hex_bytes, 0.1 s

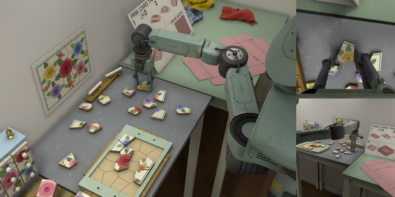R -27 951 1137, 0 100 0, 93 0 -37, 48. Base. Camera 976, 0 67 74, 100 1 0

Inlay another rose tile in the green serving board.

8008007B3800800800A5F800800800
